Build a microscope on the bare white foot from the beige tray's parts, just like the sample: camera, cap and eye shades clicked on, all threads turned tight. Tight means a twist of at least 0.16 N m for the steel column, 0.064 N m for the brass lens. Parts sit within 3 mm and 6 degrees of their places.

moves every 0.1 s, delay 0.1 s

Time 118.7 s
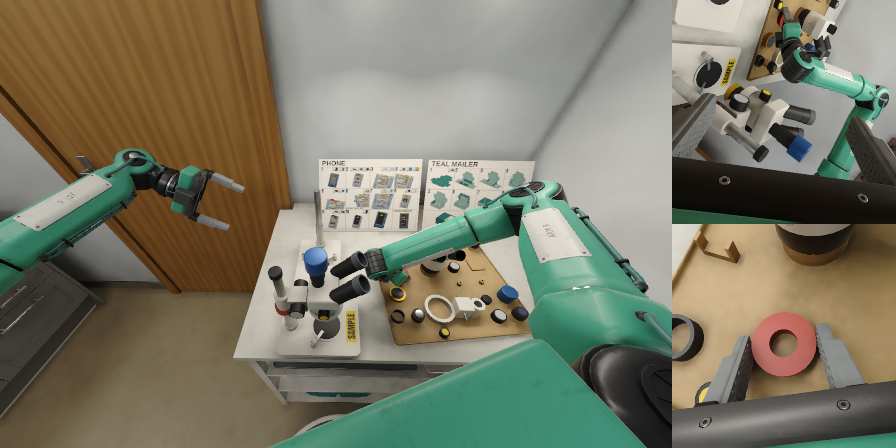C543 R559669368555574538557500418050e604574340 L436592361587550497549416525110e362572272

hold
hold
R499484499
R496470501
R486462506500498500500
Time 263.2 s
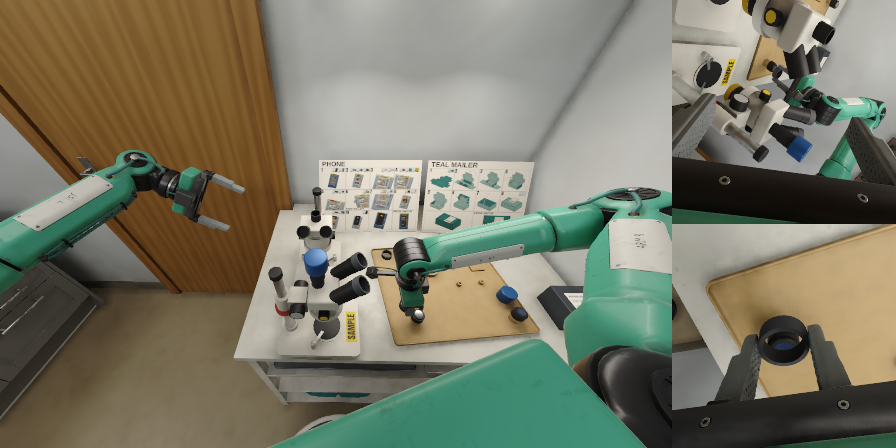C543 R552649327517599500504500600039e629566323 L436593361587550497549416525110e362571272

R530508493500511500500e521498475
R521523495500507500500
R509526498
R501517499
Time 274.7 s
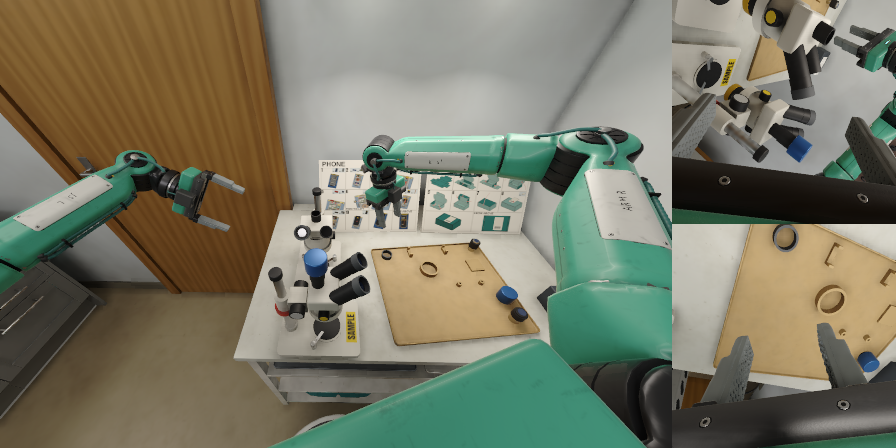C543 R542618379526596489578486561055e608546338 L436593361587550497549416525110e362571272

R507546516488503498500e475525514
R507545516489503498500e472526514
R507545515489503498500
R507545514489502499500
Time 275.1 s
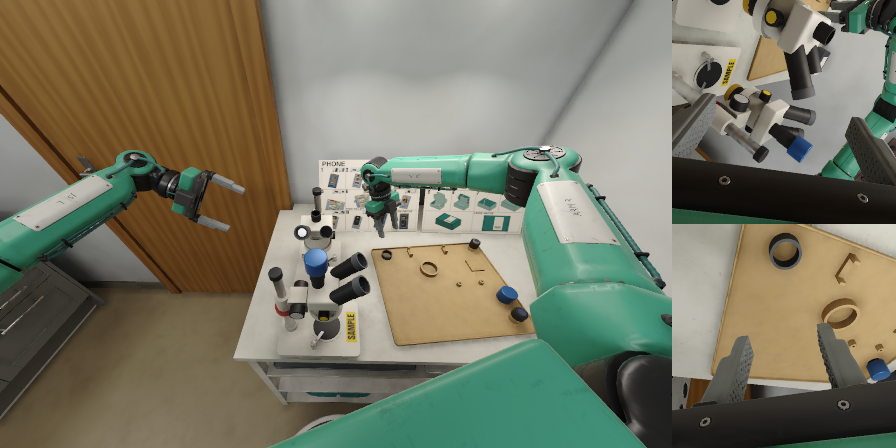C543 R545638386528591471580494559055e598557343 L436593361587550497549416525110e362571272

R506544511491502499500
R506538504495502499500
R505531498498501499500
R503517497500500500500
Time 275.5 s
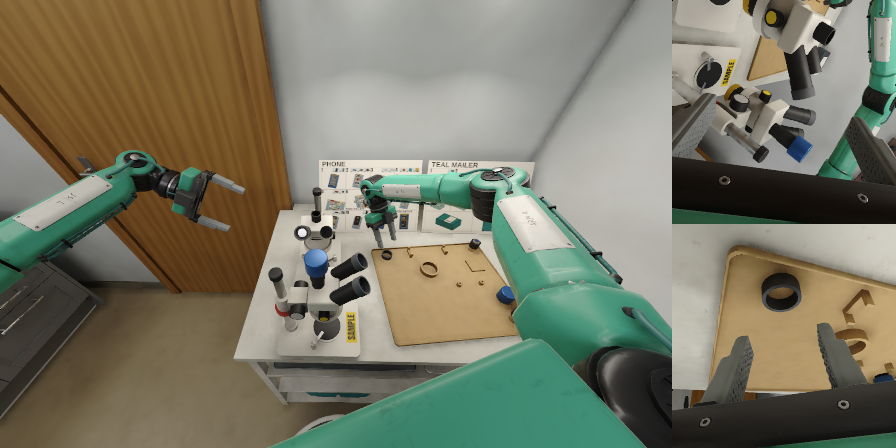C543 R548656390529586459582500557055e587569347 L436593360587550497549416525110e362571271

R501505498
hold
hold
hold
hold
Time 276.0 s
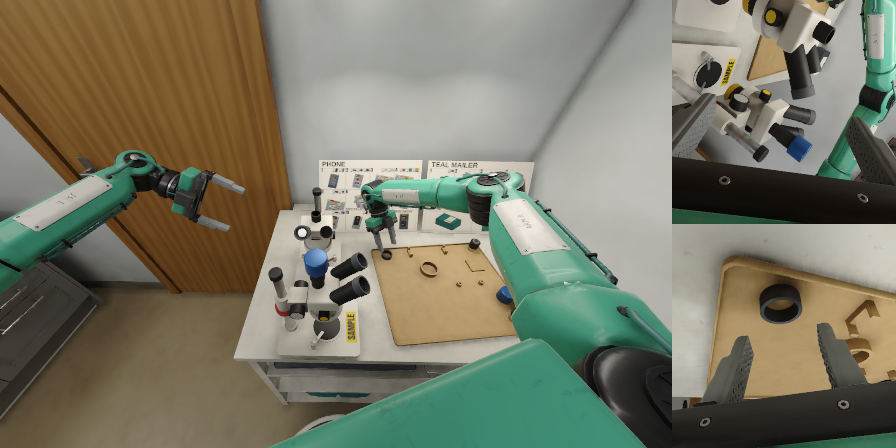C543 R548659390529587459582500557055e586572347 L436593360587550497549416525110e362571272

R500498498
R499498498
hold
hold
hold
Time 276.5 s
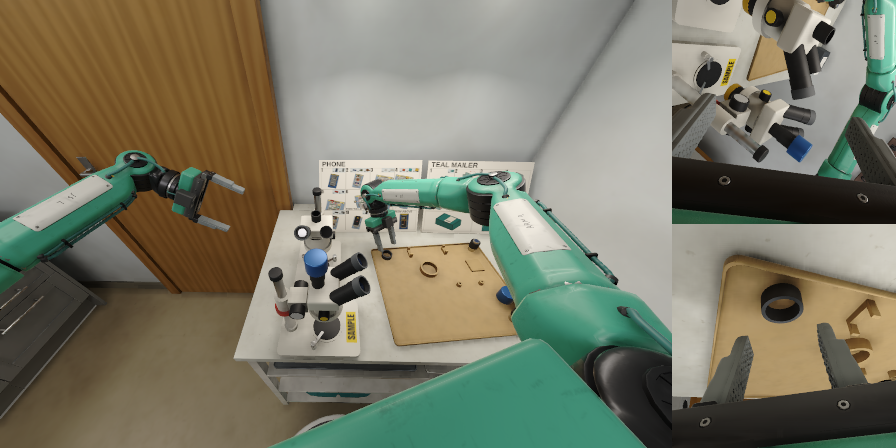C543 R548659390529587459582500557055e586572347 L436593360587550497549416525110e362571272

R502512496
R504523494
R505525494
R503519495
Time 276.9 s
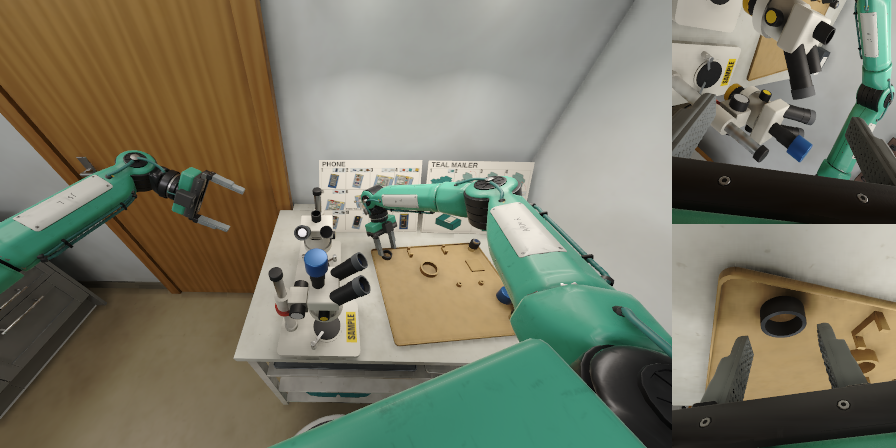C543 R549665389529587459582500557055e586575346 L436593360587550497549416525110e362571272

R502510496
R501503498
hold
R500499499500500500472
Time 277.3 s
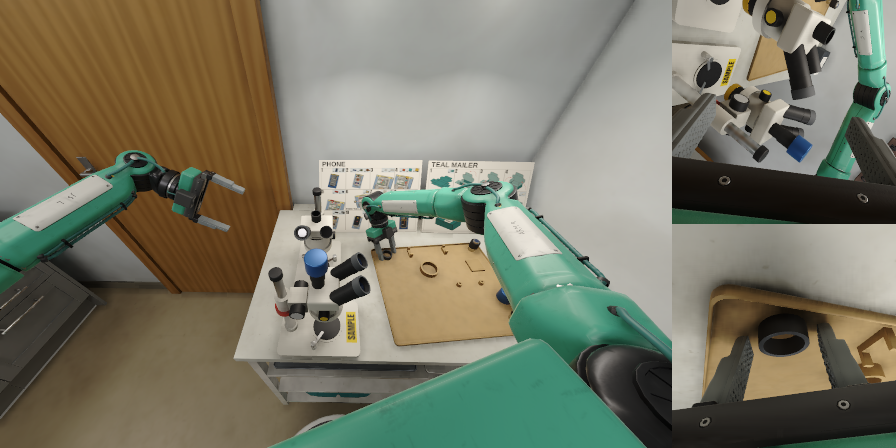C543 R549670388529587459582500557055e586578346 L436593360587550497549416525110e362571272

hold
hold
hold
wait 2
R501484498
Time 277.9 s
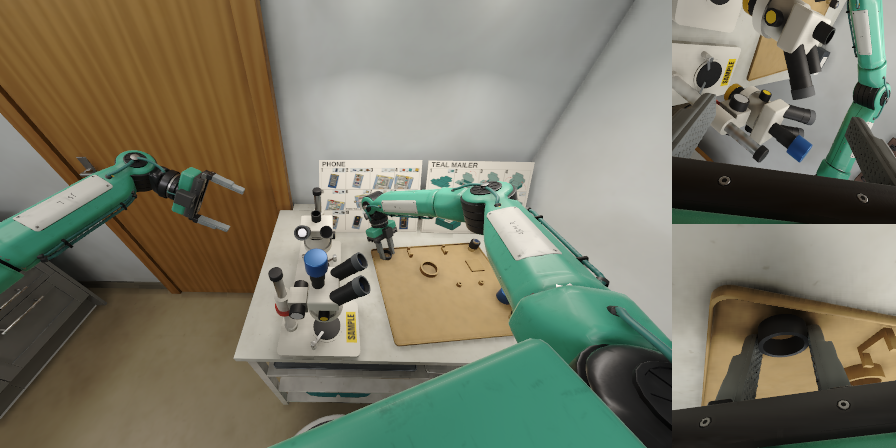C543 R549670388529587459582500557039e586578346 L436593360587550497549416525110e362571272

R505472495
R519472486
R535481475
R543487469e544485483
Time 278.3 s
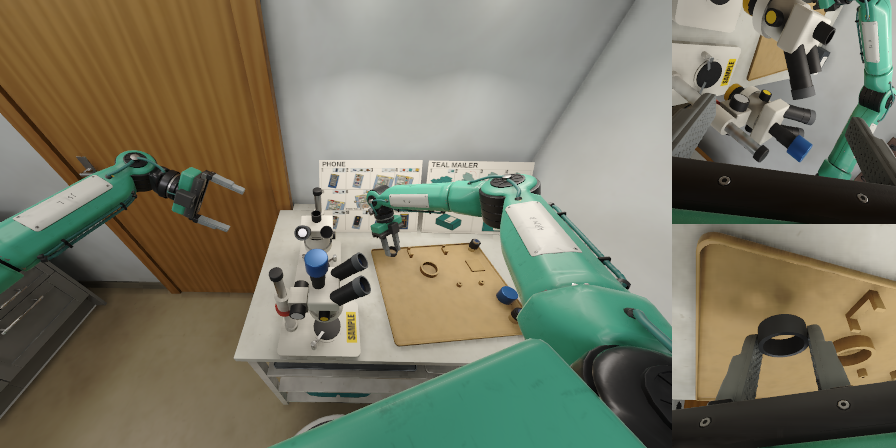C543 R555661384529587459582500557039e593572345 L436593360587550497549416525110e362571272

R545491468
R545491468
R545492467
R544491467
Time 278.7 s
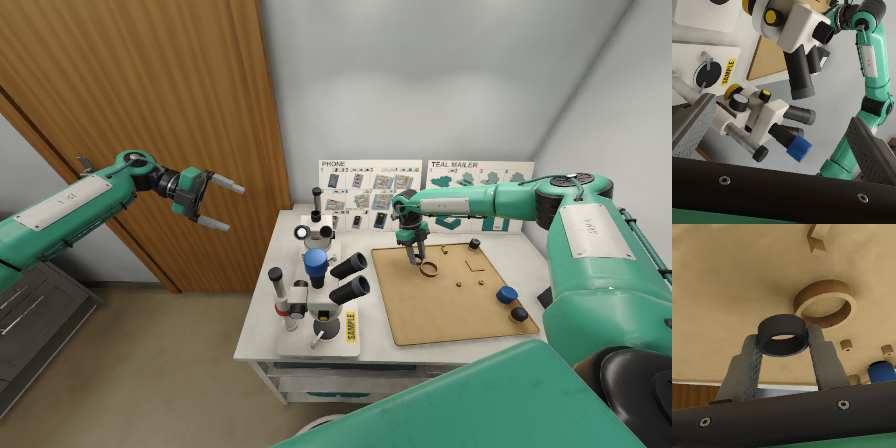C543 R574657371528587459582500557039e614566335 L436593361587550497549416525110e362571272

R545492467
R545492467
R545492467
R545491467
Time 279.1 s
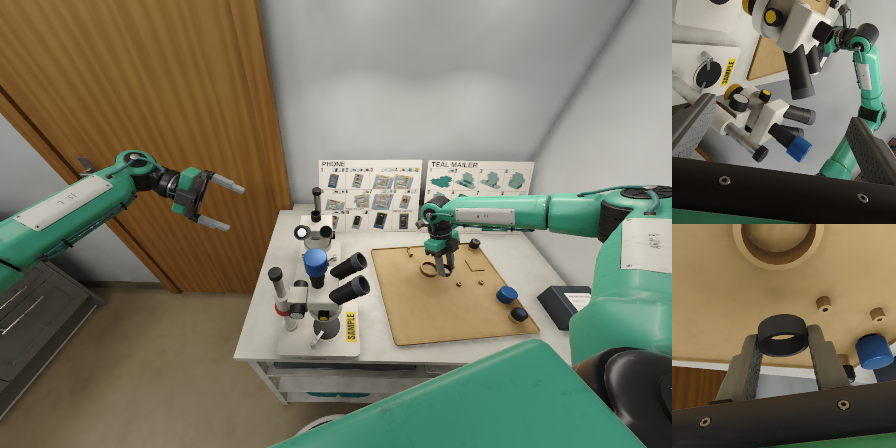C543 R593654357528587459582500557039e632563321 L436593361587550497549416525110e362571272

R544491468
R544491468
R544491468
R545492467
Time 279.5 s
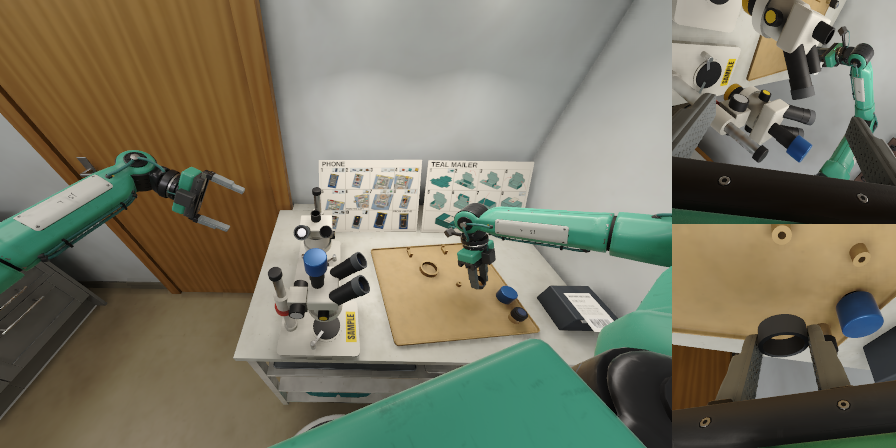C543 R613651344528587459582500557039e646562302 L436593361587550497549416525110e362571272

R544492467
R543494467
R540497470
R527509480e505502478
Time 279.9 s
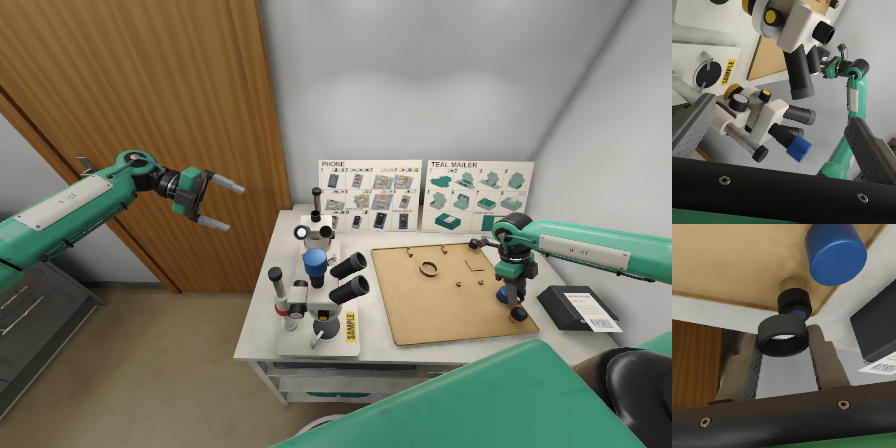C543 R632649331528587459582500557039e655562281 L435593361587550497549416525110e362571273

R513520489
R503516497
R500505499
hold
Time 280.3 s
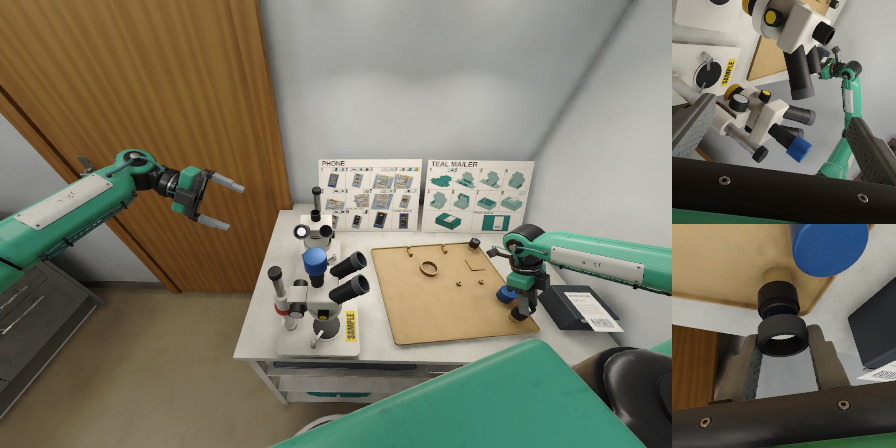C543 R637654328528587459582500557039e656562276 L435592361587550497549417525110e362571272

hold
hold
hold
R499499500
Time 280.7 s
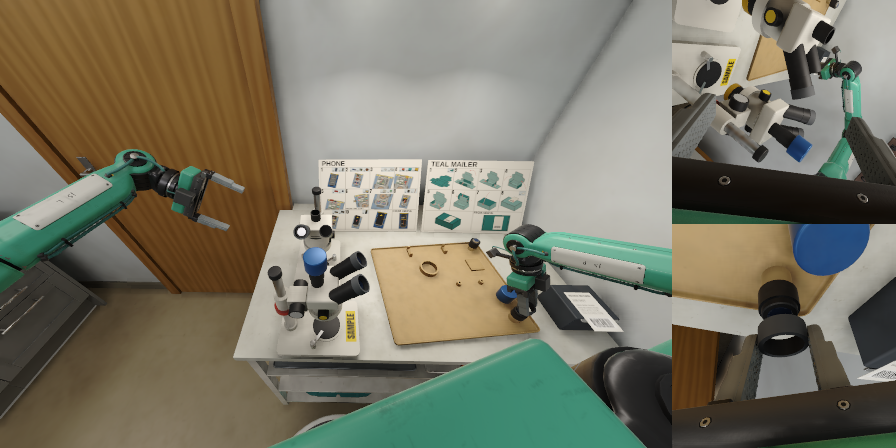C543 R637654327528587459582500557039e657562276 L435592361587550497549416525110e362571273

hold
hold
R499498499
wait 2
R499503498
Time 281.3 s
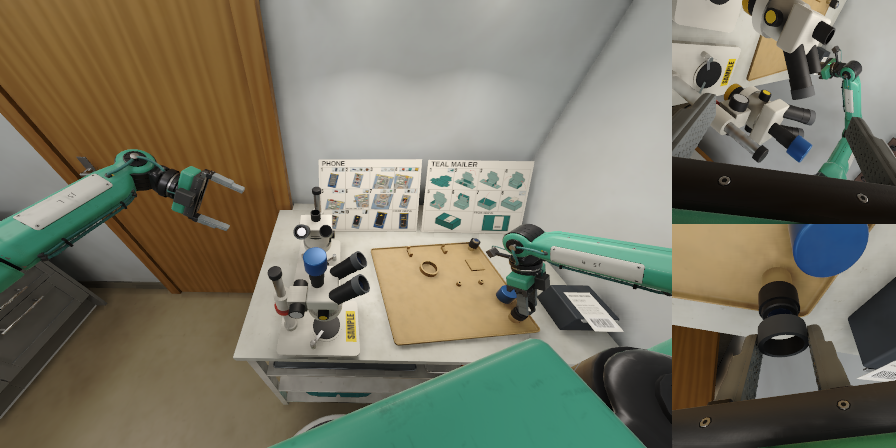C543 R637654328528587459582500557039e656562276 L435592361587550497549416525110e362571273

R499506497500500499500
R500506497
R500505499
R500505499
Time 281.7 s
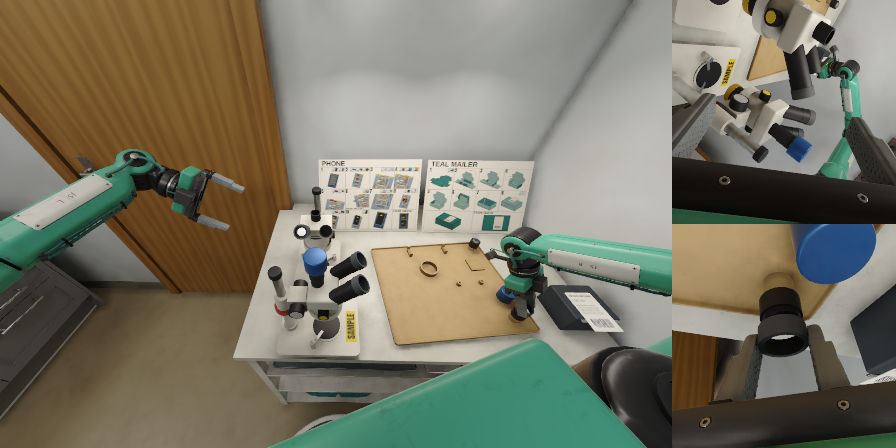C543 R637657327529586459582500557039e656562277 L435592361587550497549416525110e362571273

R499504499
R499502499
hold
hold
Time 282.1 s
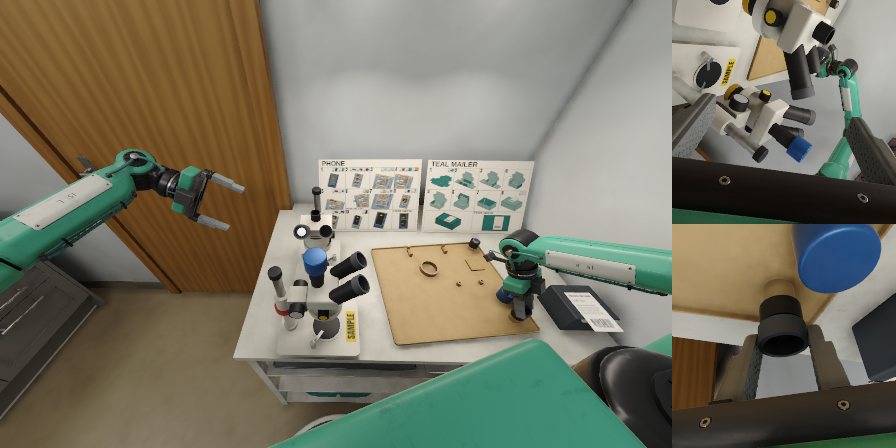C543 R637658327529586459582500557039e656562278 L435592361587550497549416525110e362571273

hold
R499503499
R499507499
R500509499
R500512499
R500512498
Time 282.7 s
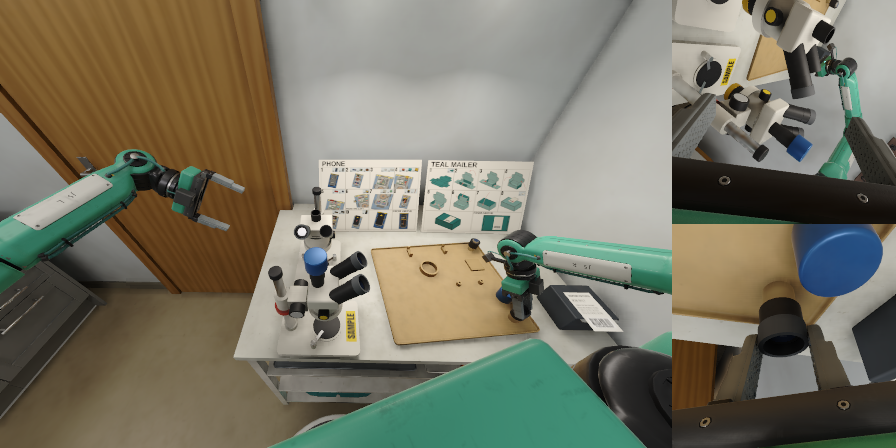C543 R637659328530586458582499557039e656562281 L436592361587550497549416525110e362571273

hold
hold
hold
R500497498
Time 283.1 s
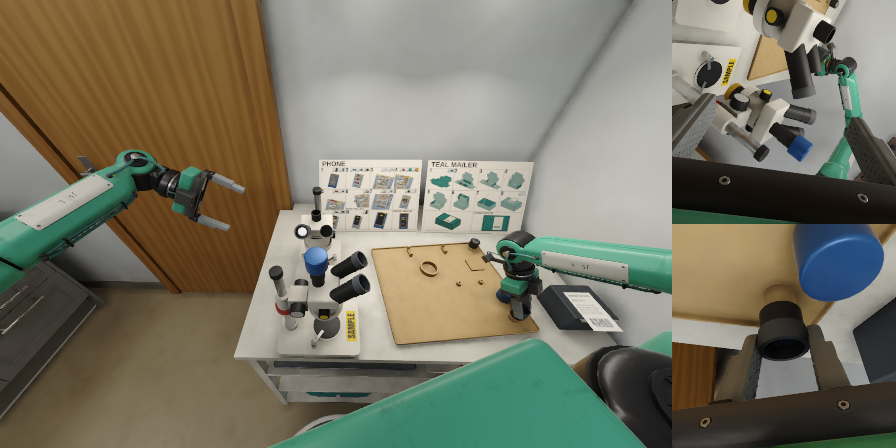C543 R637660328530586458582499557039e656562281 L436592361587550497549416525110e362571273

R499484498
R494471500501500501500
R484465504503500500500
R469469511505500499500
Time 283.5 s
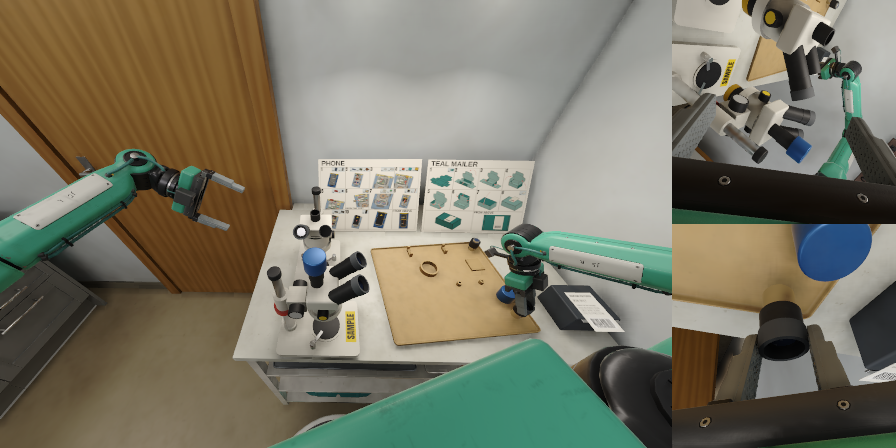C543 R635652328528587460582500557039e656561276 L435592361587550497549417525110e361571272

R457476517507501499500
R451480520508501499500
R452480520508501500500
R452480518508501500500
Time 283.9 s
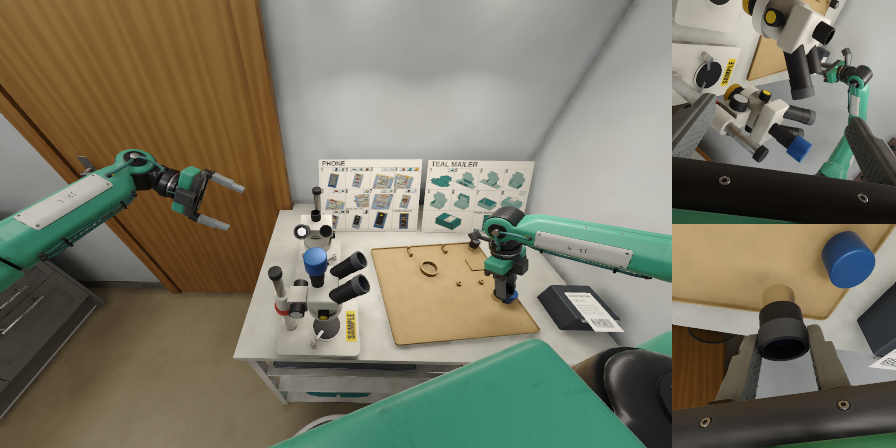C543 R617642335530590469583492556039e655561281 L435592361587550497549416525110e362571272

R451480517508501500500e488495533
R451480516508500500500e485492536 Le501498501
R450480515508500500500e484492537
R449479513509501500500e481492536 Le501501502
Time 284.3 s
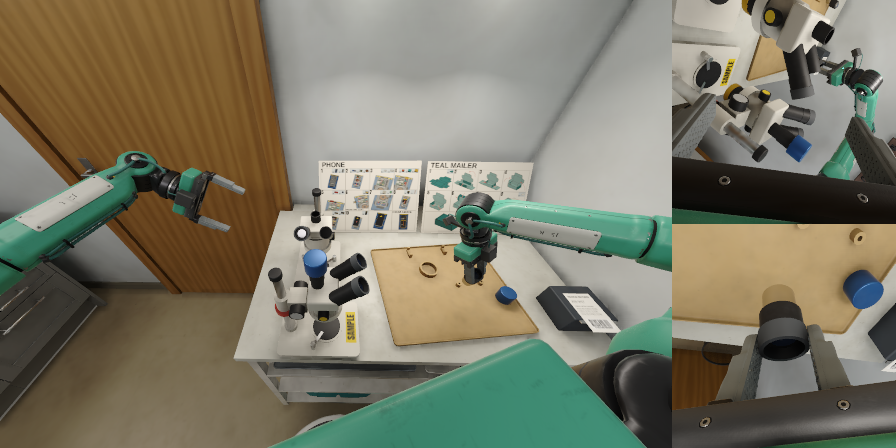C543 R597635343529593480583486554039e650561294 L435593361587550497549417525110e362572272

R448479511509501500500
R449478509509501500500
R449479506508501500500
R449479505508501501500
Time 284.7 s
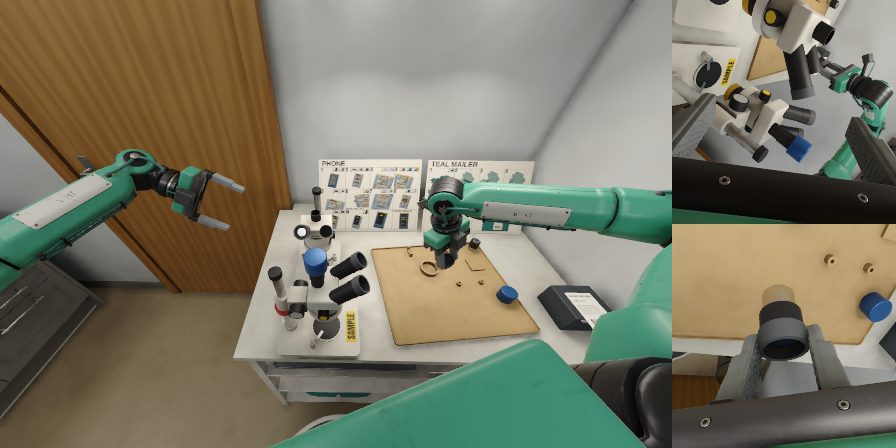C543 R575625347530595491584479550039e642556308 L436592361587550497549416525110e362570272

R448479504508501501500
R448479502508501501500
R448479501508500501500e462486535
R449479499508500501500e459483533 Le502504501
